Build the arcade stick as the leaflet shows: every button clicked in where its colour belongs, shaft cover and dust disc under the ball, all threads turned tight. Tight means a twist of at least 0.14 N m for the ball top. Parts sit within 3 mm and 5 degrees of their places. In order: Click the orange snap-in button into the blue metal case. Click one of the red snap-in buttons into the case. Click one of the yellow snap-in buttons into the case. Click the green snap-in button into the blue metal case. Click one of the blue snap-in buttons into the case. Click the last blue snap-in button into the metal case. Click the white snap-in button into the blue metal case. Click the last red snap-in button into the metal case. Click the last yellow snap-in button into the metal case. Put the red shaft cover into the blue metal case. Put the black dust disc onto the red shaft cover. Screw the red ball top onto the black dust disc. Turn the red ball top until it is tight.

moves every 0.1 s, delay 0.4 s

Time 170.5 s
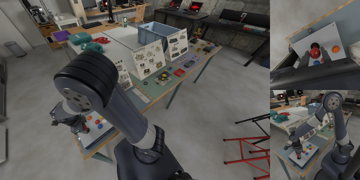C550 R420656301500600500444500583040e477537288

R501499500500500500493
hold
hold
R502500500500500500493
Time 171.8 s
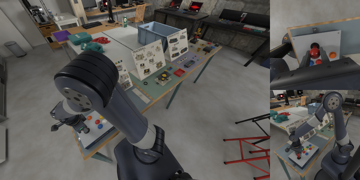C550 R420656301500600500426500568033e477537288

R501499500500520500500
hold
hold
R501500500500501500510
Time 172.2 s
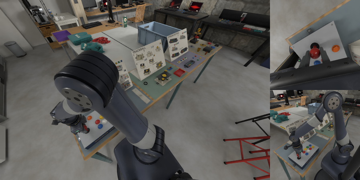C550 R420656301500600500463500593034e478537288

R501500500500501500507
R501499500500499500500
R501499500500486501500
R501499501500471501500
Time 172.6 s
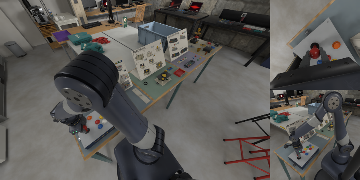C550 R420656301500600500470500595042e477537288

R501499501499463500500
R501499500499461500500
R501500500500473500500
hold
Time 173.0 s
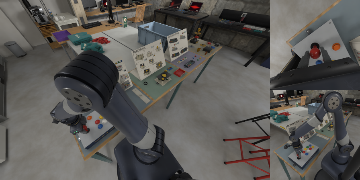C550 R420656301500600500450500587040e478537288

hold
R501499500500500500493
hold
R501499500500500500493
